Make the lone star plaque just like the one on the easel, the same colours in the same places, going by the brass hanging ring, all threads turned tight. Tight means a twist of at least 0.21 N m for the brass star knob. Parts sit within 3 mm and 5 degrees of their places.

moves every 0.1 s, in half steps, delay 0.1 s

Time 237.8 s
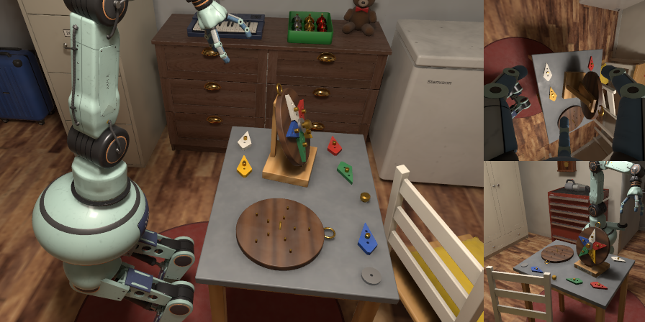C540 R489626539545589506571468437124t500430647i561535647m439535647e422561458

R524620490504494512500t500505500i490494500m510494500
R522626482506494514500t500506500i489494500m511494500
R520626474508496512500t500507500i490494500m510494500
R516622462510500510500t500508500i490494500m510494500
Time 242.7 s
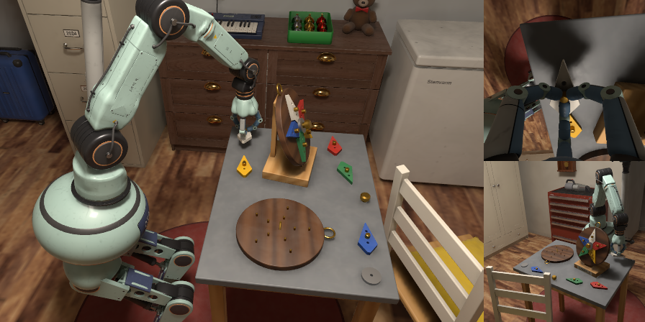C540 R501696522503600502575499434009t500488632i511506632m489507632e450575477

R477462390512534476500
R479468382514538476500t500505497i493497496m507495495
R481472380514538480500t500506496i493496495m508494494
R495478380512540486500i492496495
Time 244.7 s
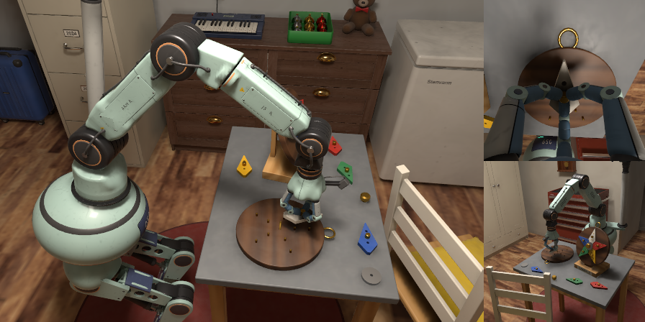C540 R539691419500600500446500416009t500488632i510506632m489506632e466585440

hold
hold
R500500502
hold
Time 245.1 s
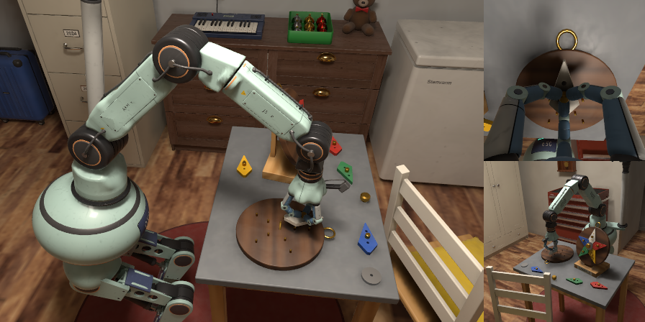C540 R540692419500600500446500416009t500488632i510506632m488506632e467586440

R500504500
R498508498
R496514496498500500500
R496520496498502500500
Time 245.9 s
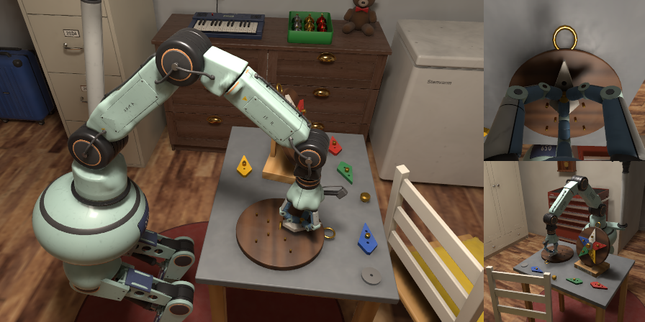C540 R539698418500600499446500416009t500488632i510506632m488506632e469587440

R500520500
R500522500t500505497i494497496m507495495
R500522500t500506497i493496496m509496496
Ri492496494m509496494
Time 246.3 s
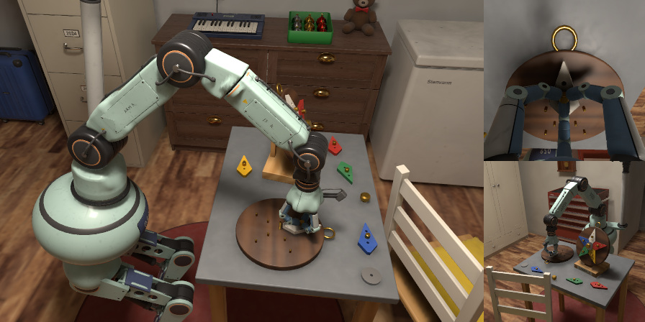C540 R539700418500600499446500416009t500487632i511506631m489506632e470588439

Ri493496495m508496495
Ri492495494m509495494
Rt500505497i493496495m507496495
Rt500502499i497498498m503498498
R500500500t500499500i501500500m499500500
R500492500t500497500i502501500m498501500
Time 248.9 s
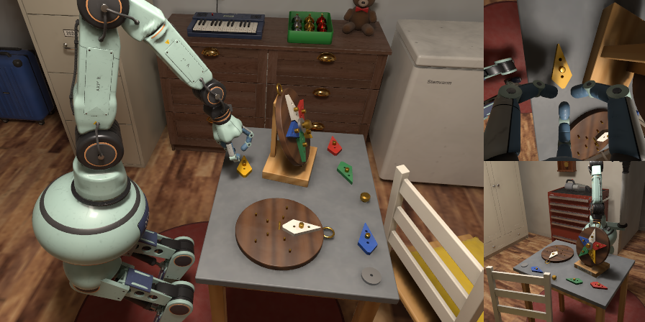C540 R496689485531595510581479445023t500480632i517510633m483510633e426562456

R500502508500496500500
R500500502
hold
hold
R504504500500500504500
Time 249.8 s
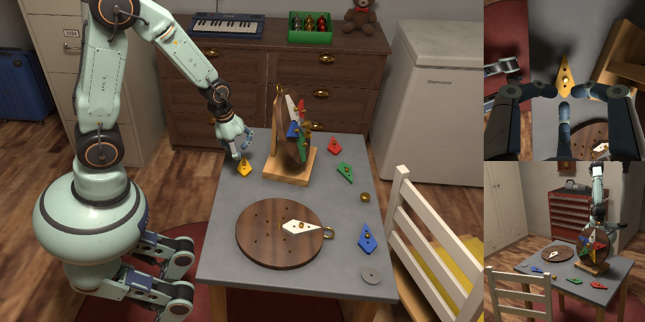C540 R496692488524597509585483451023t500480632i517510633m483510633e432563459

R518540506490500528500
R514538504492500522500
R510534502494500516500
R506530502
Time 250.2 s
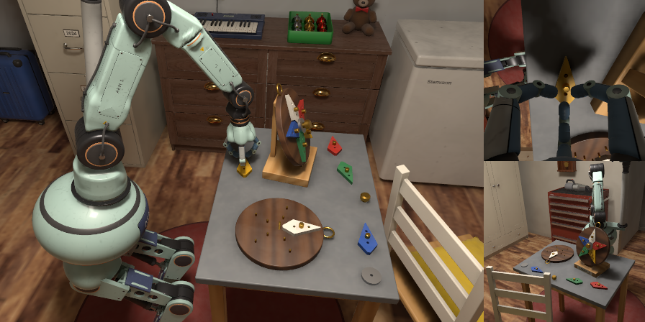C540 R499700489503600501587498451023t500480632i517510633m483509633e446570465

R502526500
R500518500500500500500
R500510500
R500506500
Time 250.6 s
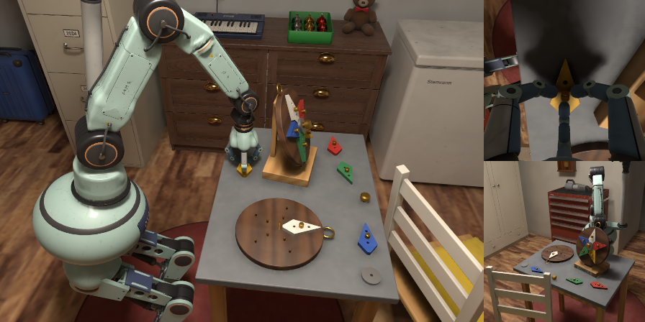C540 R500706489500600500587500451023t500480632i517510633m483509633e451574467

hold
hold
Rt500505500i496498500m504498500
hold
Ri496498500m504498500
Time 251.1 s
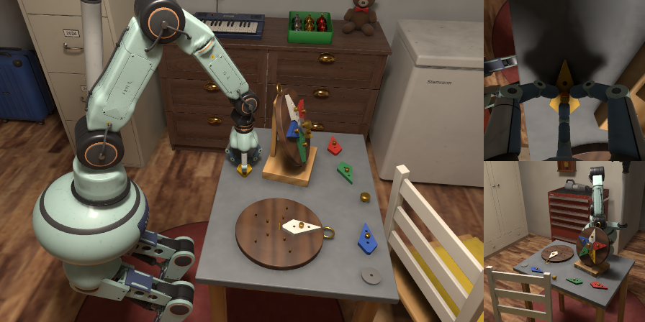C540 R500706489500600500587500451019t500483632i515509632m485508632e452574467

Rt500504501i496498501m504498501
Ri496498501m504498501
Rt500504500i500500501m499500500
Rt500505500i501501500m499501500
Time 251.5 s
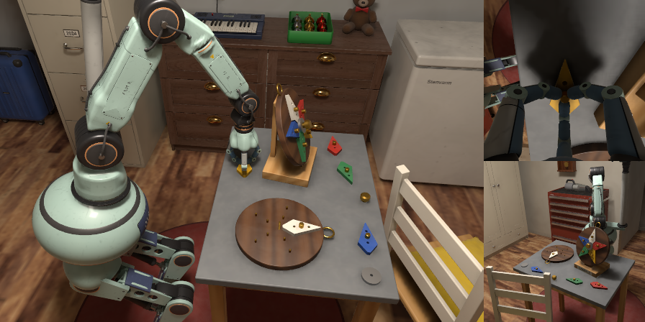C540 R500706489500600500587500451011t500487633i512507633m488507633e452574467

Rt500502499i496498498m504498498
Rt500503497i493496495m508496495
Rt500504496i489493493m511493493
R500498500
R500488500i491495494m510495494
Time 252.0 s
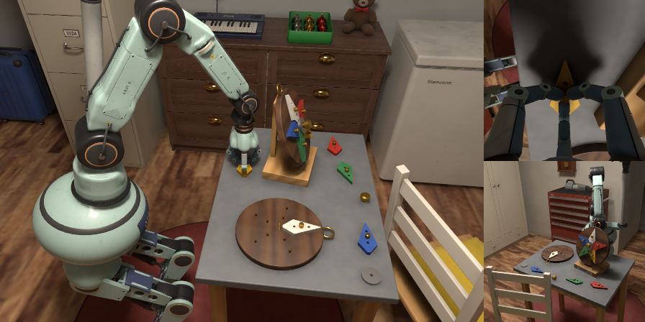C540 R500706489500600500587500451009t500489632i511506632m489506632e452574467

R500472498500498498500
R500452494500496498500
R500442482500486494500
R504440462500472486500
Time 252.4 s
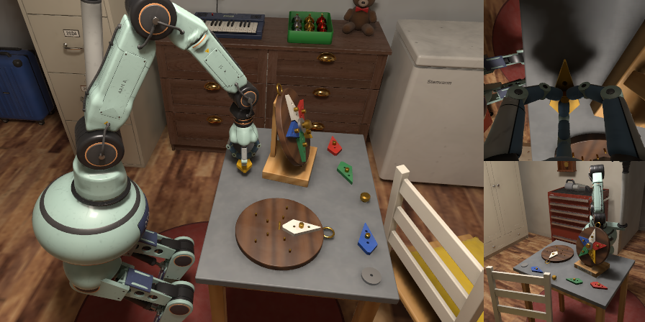C540 R500699488502600500589499454009t500488632i511506632m489506632e448571465

R506446444498456478500
R508454426496442470500
R509462414492434468500
R509470406484430472500
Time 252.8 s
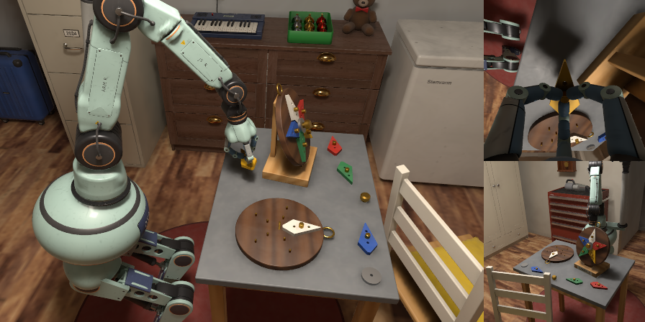C540 R502686472523597503597478495009t500488632i511506632m489506632e429563456

R511478400474426480500
R515488394468420488500
R517496390464418496500
R517500388462418502500i490497494m510497494
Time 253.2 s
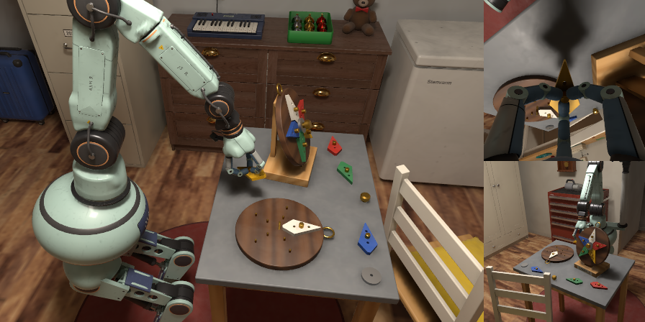C540 R505683452532595501583472548009t500488632i511506632m489506632e424561454

R517504388464416510500
R517508394472420518500
R517512402480426526500
R515518410488432532500
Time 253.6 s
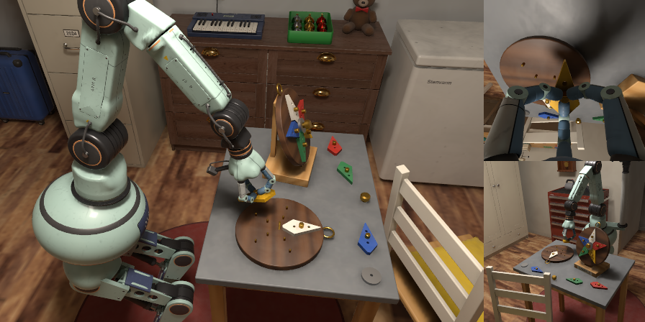C540 R509684429524597497540493591009t500489632i511506632m489506632e431563451

R516522418494436534500
R512526436498450526500
R508530456498466518500
R504528476498482510500
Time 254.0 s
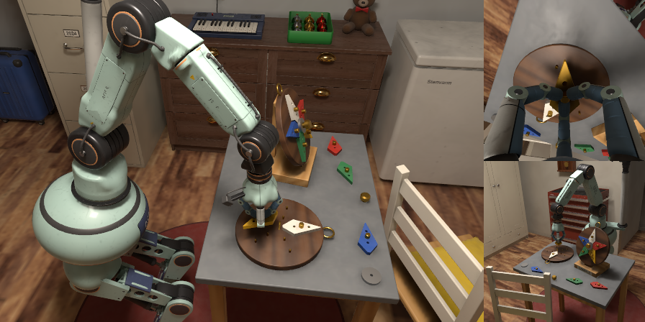C540 R511689413503600500499500600009t500489632i511506632m489506632e446570443

R502520492500492504500
R500510500500498500500
hold
hold
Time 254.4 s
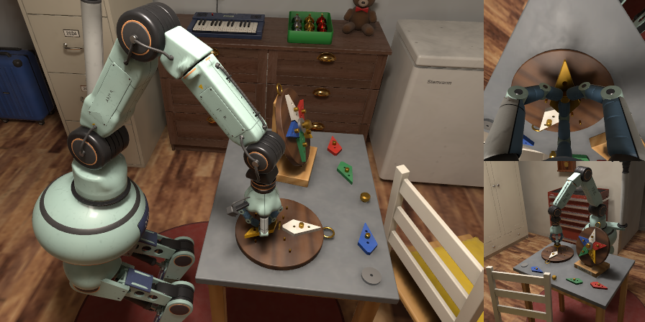C540 R511693411500600500493500600009t500489632i511506632m489506632e451573440

R502506498
R504512498
R504518498
R504524498500498500500
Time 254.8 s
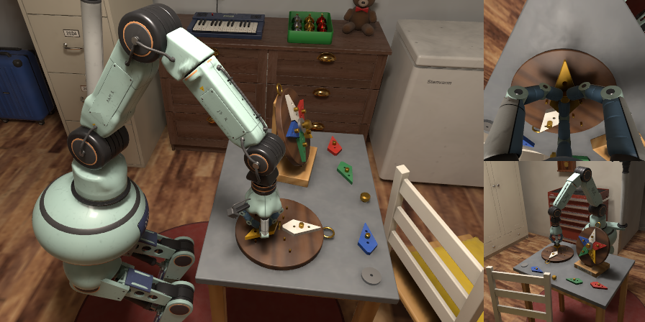C540 R512695410500600500493500600009t500489632i511506632m489506632e452574440

R502528498
R500526498
R500520500
R500514500
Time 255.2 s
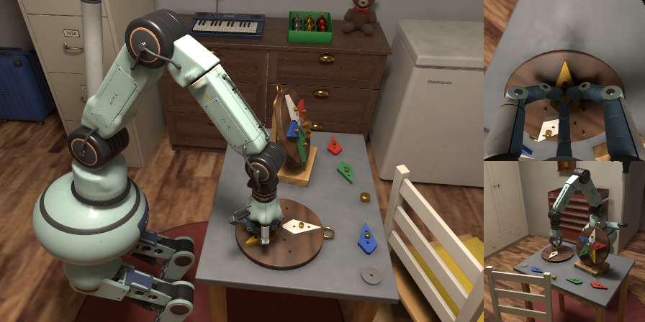C540 R512701410500600500492500600009t500489632i511506632m489506632e456577438

hold
hold
R500500500t500503498i492498496m508498496
R500498500t500501500i497499499m503499499
R500492500t500499500i501500500m499500500
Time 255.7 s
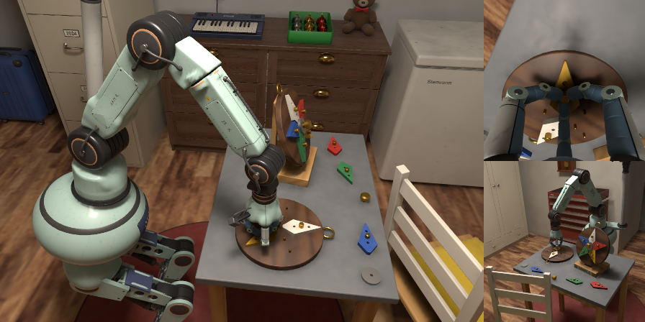C540 R512701410500600500492500600009t500488632i511506632m489506632e456577438

R500482502t500497500i503501500m497502500
R500468502498500498500t500495499i504502499m496503499
R502456506498500494500t500493500i505504500m495503500
R502450512496498486500t500495500i503503500m497502500
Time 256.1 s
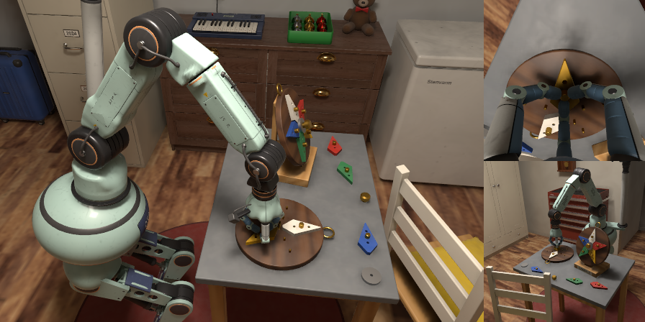C540 R512697410501600499492501600015t500485632i514507632m486507632e454575439

R504450520492494478500
R510458536492492472500
R516464550492490470500
R520472558492488474500
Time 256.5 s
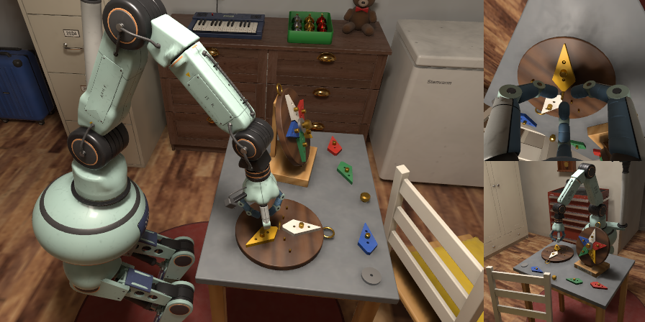C540 R514687415516599495489507599023t500481632i517510632m483509632e443568445

R520476560494486480500
R516482548498488488500
R512486530500492494500
R506494514
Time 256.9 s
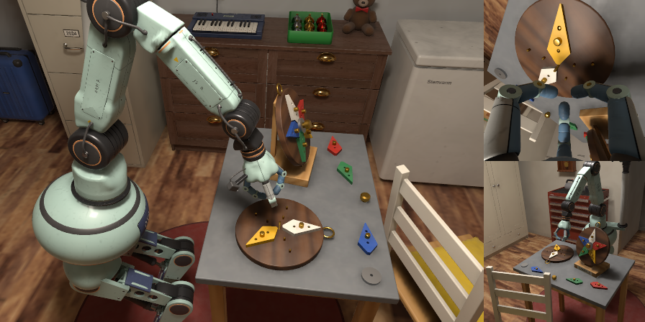C540 R518681427532595492482514597023t500480632i517510632m483509632e435565450

hold
R500500500
hold
B501500499
B508503494
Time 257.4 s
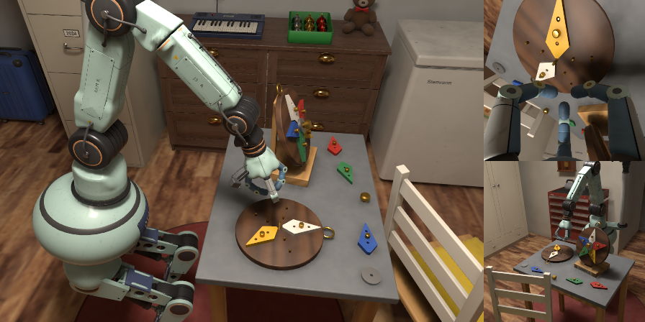C540 R519680429533594493480514597023t500480632i517510632m483509632e435564451

B521509485
B535515475
B545519468
B549521466
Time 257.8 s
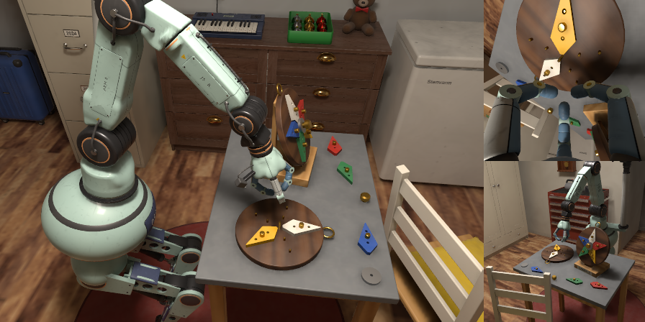C540 R526680428533594492485514598023t500480632i517510632m483509632e442564454

B547520467
B538516473
B525510482
R495498497500500498500 B511504492
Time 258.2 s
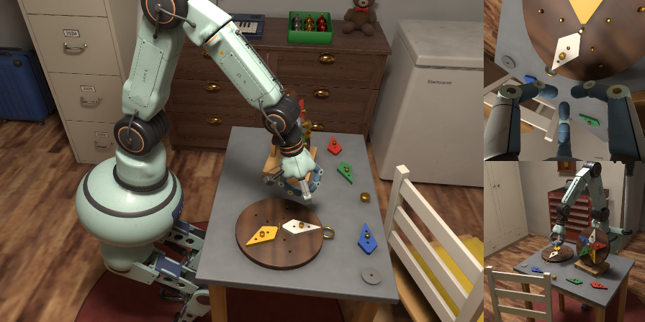C540 R544681427531594488495514599023t500480632i517510632m483509632e464564461

hold
hold
hold
hold
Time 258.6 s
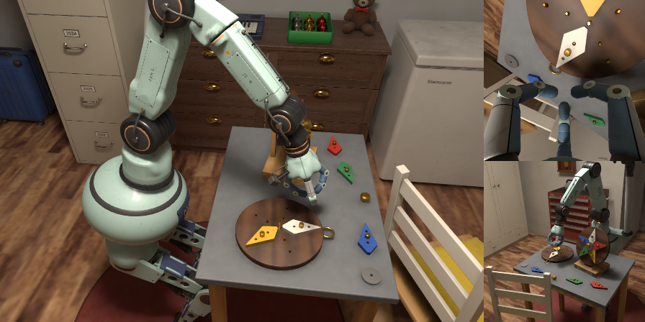C540 R545680426532594488496514599023t500480632i517510632m483509632e465564461

hold
hold
R508502511498494500500
R519504527498484500500
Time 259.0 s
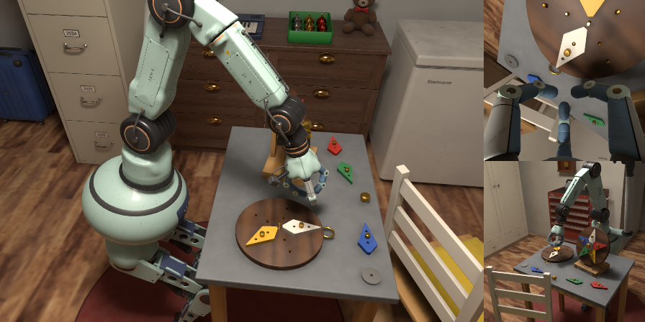C540 R545680426532594488495514599023t500480632i517510632m483509632e465564461

R530508548496472501500
R543510568492462501500
R556512586490452502500
R562512595490446502500
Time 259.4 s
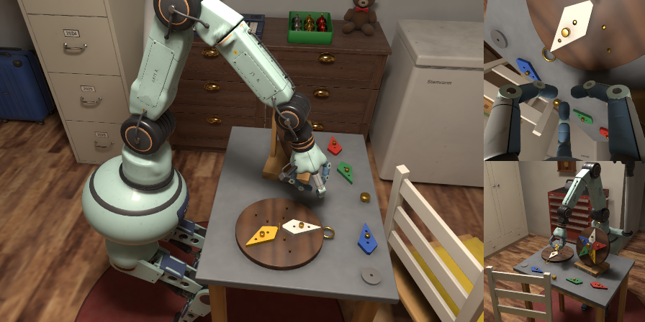C540 R553682439533594491471519594023t500480632i517510632m483509632e470566462

R562510597490446502500
R562510597490444502500
R562512597488444504500
R564514597489446506500
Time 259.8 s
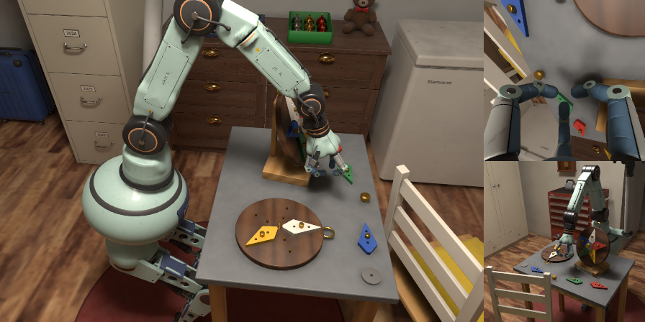C540 R567685460533594497435525572023t500480632i517510632m483509632e480571466

R559516588491450508500
R549516575493456509500
R535512555495468507500
R522506533497480505500
